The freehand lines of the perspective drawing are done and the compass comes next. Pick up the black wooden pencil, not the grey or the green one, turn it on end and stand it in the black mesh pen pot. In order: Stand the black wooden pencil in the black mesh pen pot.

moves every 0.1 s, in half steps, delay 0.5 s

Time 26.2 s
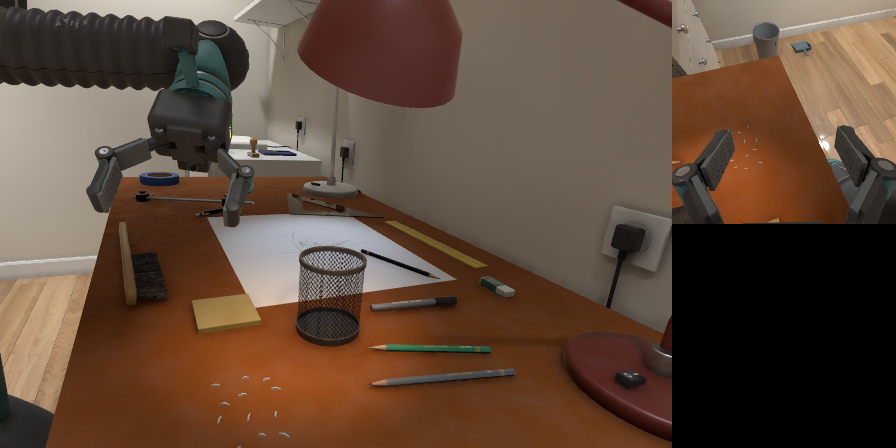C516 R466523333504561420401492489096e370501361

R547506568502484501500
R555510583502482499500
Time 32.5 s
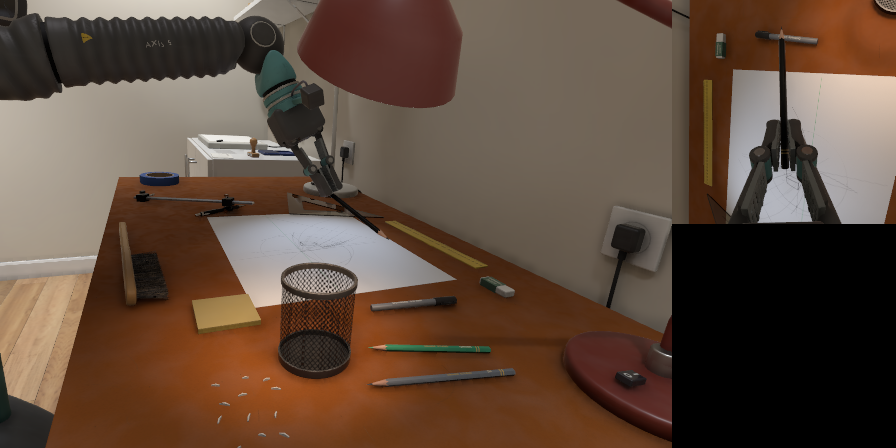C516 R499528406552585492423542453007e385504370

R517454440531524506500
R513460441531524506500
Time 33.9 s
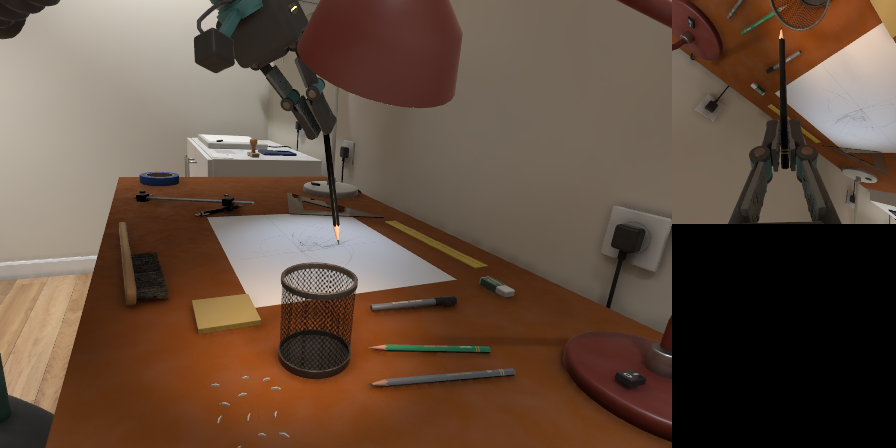C516 R495503366553579531418538542007e381503358

hold
hold
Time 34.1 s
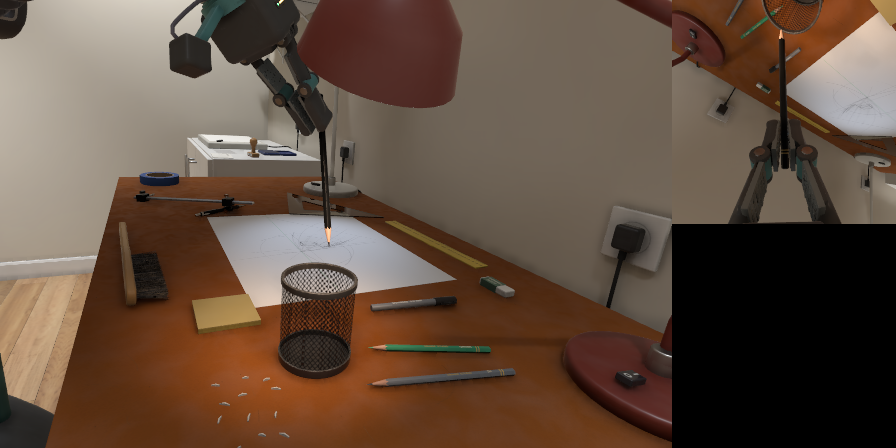C516 R494501362554576536421532552007e379503358

R499524498
R499548496502500501500
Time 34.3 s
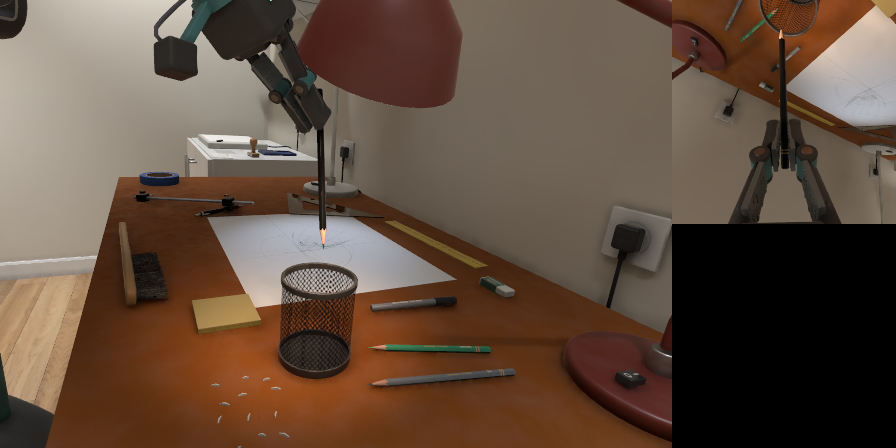C516 R494501358555575538422528557007e380503357

R498564494
R498574494502500501500
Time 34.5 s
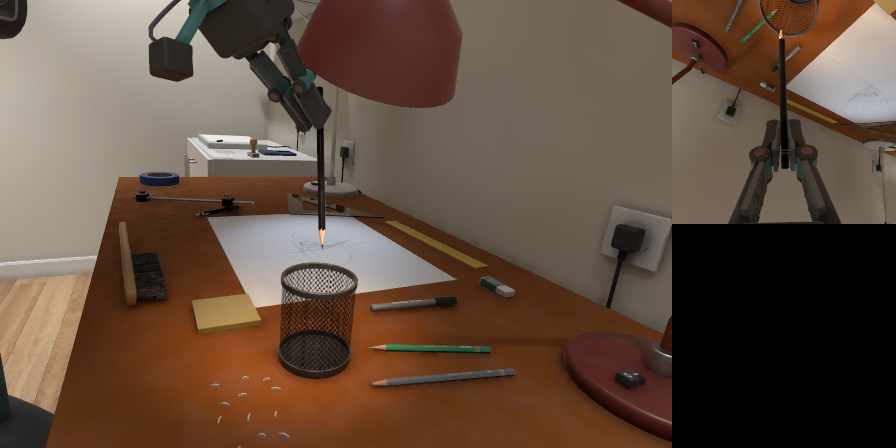C516 R494501358555574539423527558007e380503357

R499580496502500501500
R501580496
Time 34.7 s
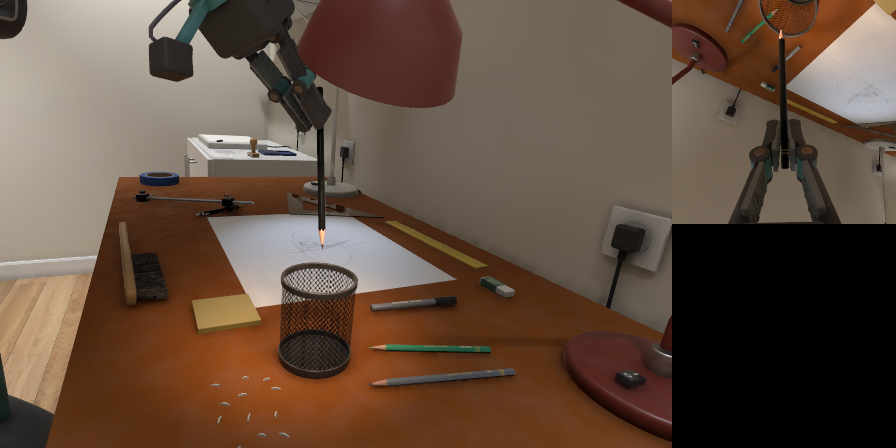C516 R494501358555574539423527558007e380503357

R501566496
R501552498502500501500
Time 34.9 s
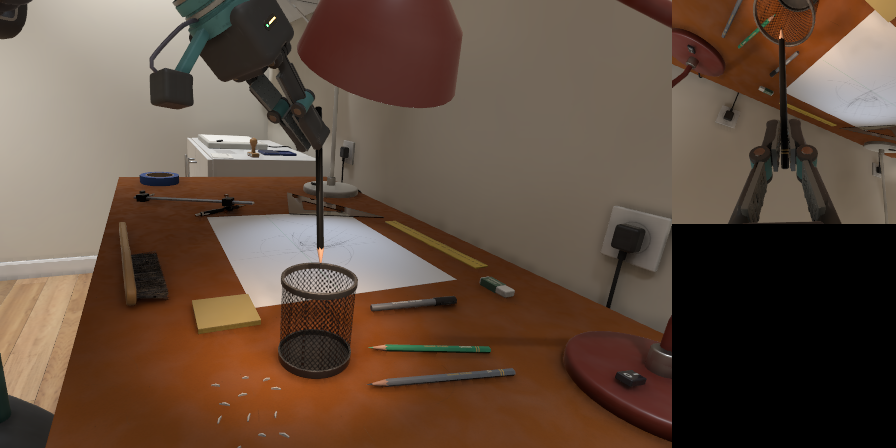C516 R494507357555574540423526558007e377502357

R499536498
R499522498
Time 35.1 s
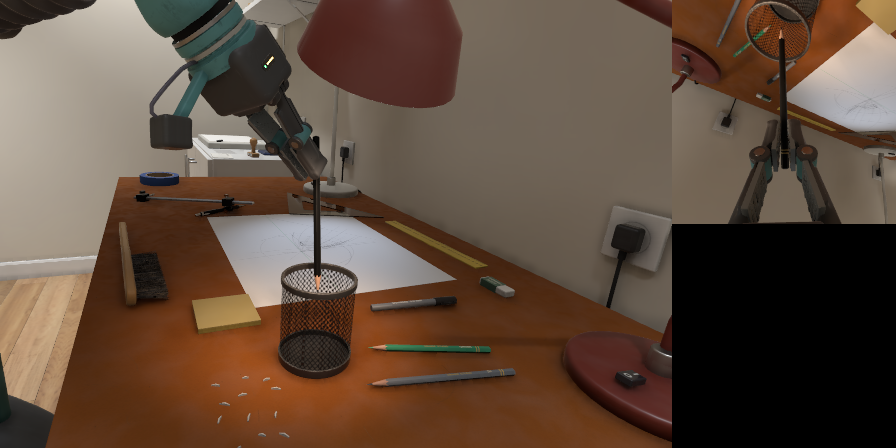C516 R494516357554574540423525558007e374502358

R500510500
R500502500
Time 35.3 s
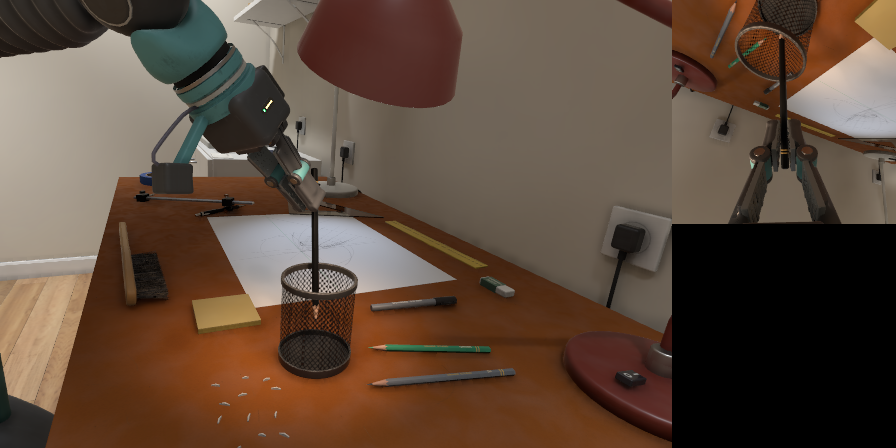C516 R494524356554573541423525559007e372502358

hold
hold
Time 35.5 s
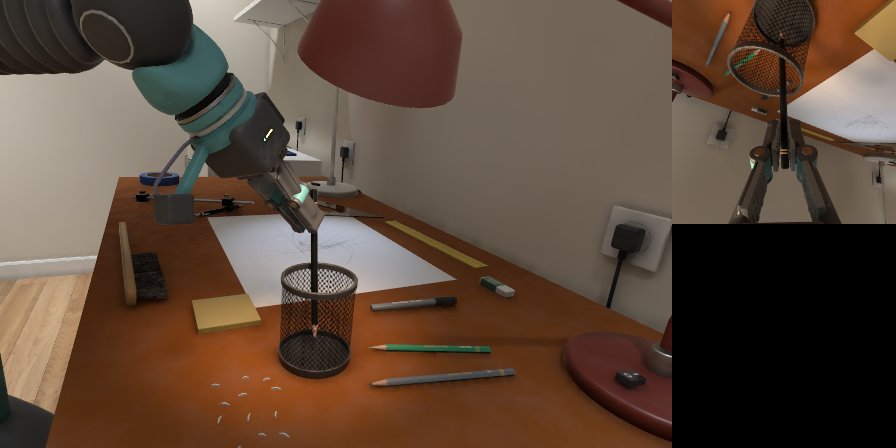C516 R494529356554573542423524559007e372502359

R500500500500500500536
hold
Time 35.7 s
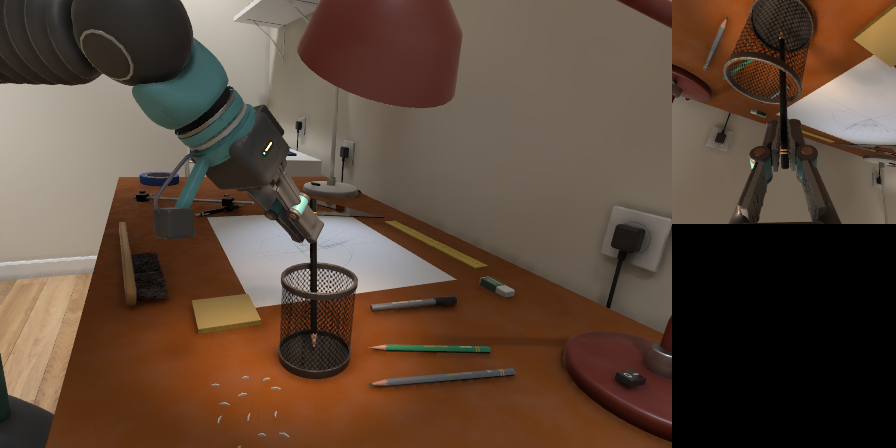C516 R494531356554573542423524559007e371502359

hold
hold
hold
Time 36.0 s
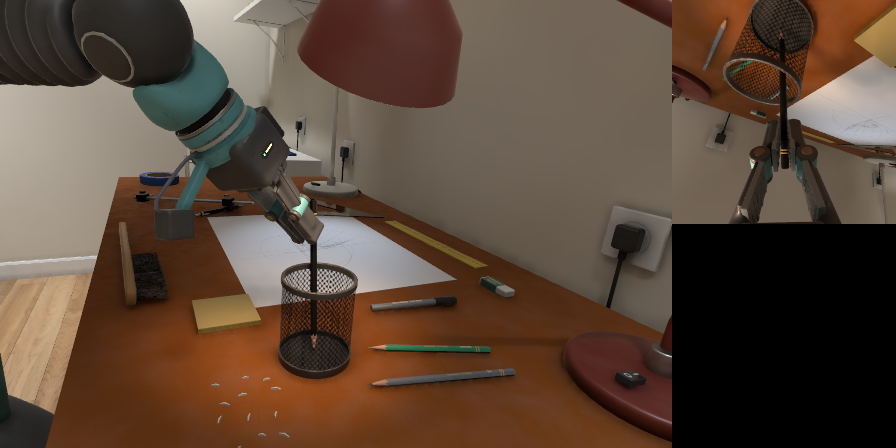C516 R494531356554573541423524559007e371502359

hold
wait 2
R493488496
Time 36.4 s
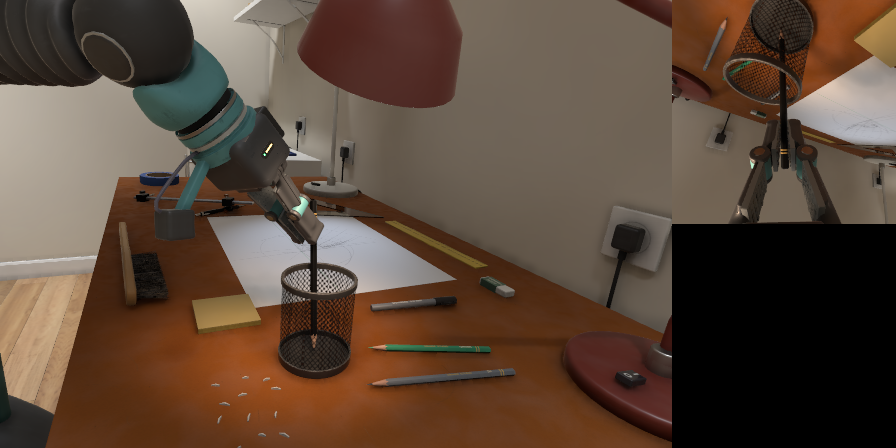C516 R494531356554573541423524559007e371502359

R482468486
R469444475
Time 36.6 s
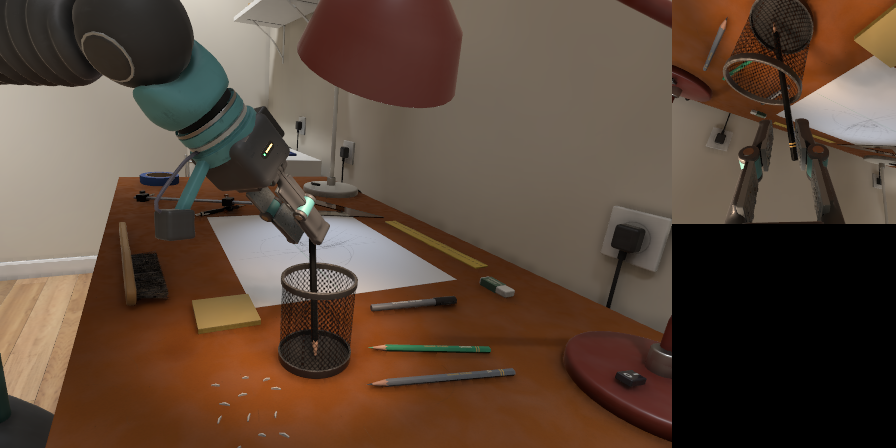C516 R494531356554573541423524559032e371502359

R458426466
R455420464
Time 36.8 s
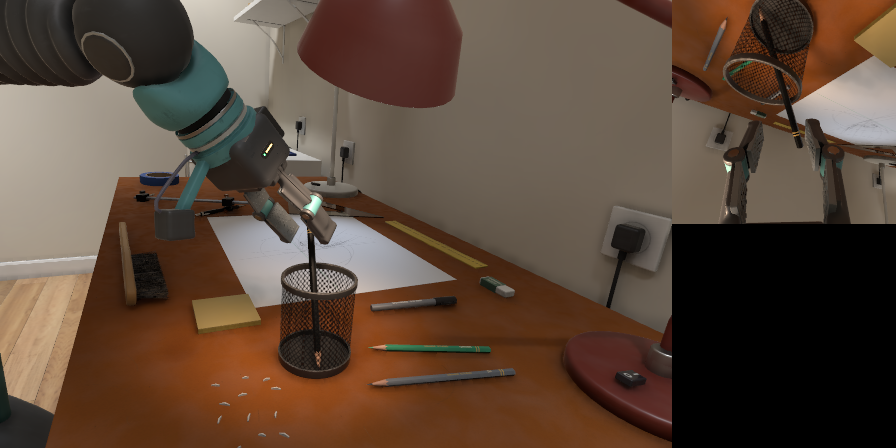C516 R494531356554573541423524559043e371502359

R460430467
R472452479
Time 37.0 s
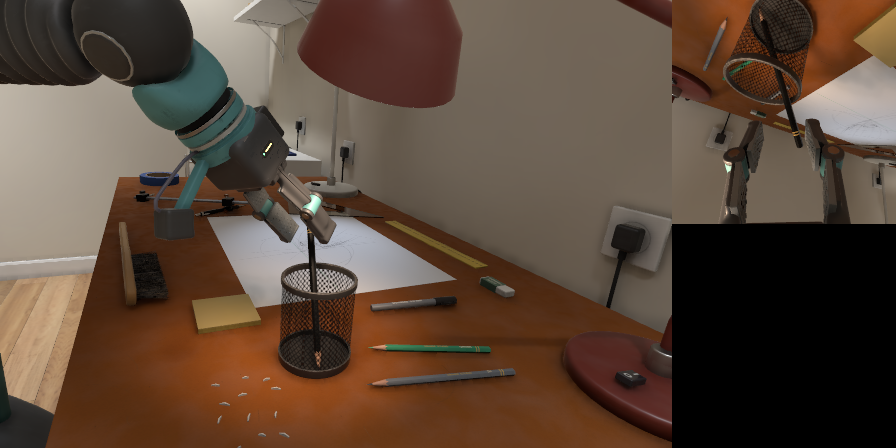C516 R494530356554573542423523559043e371502359

R487478491
hold
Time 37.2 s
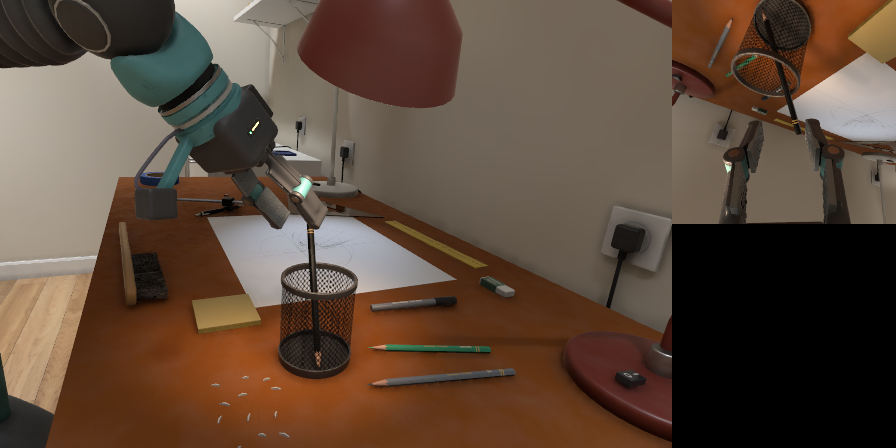C516 R491525353554573541423524559043e370502359

hold
hold
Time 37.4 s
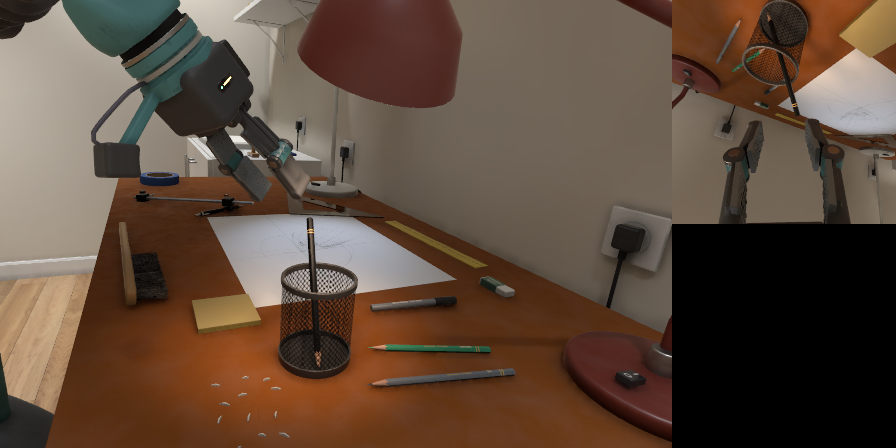C516 R486516349554573541423524559043e368502359

hold
hold
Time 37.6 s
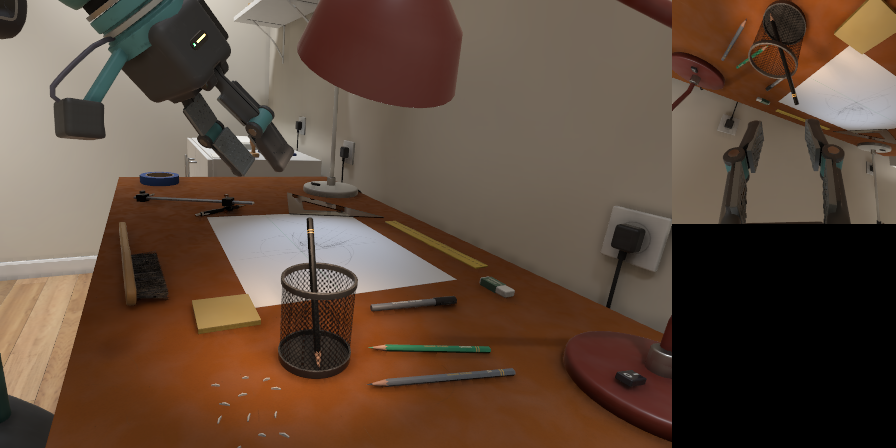C516 R482510347554573541423524559043e368502359

hold
hold
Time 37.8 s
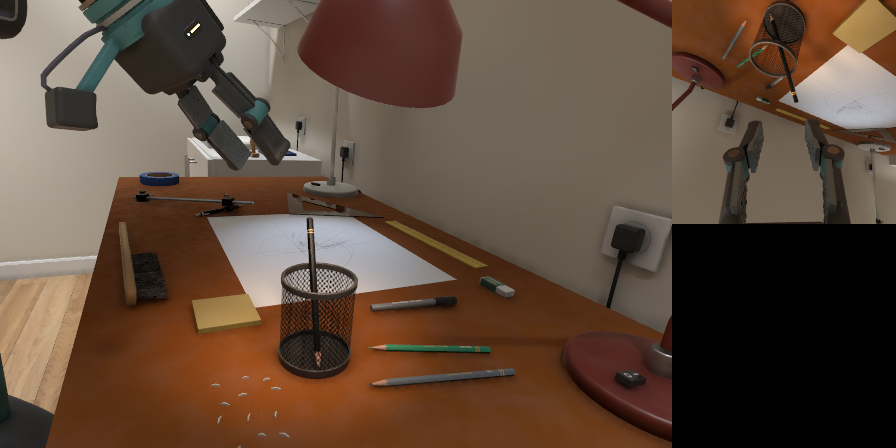C516 R482510346554573541423524559043e368502359

hold
hold
